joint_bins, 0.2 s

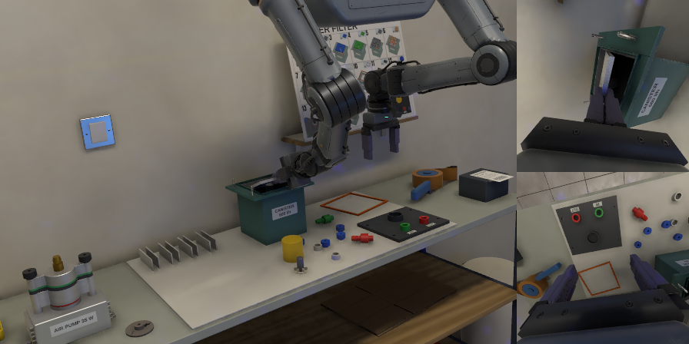R joints -41 5 -5 128 2 -86 5, 195 -230 238, 0 0 -100, 0 100 0, 94. L joints -35 -8 -26 89 26 11 83, 323 56 196, 91 1 -41, -41 -1 -91, 7. Torso joints 733. Base. Camera -977 865 651, 84 -48 -27, -52 -85 -9

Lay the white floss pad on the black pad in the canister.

128 128 128 128 128 128 128 255 132 131 123 123 135 126 133 45 128 128 128 128
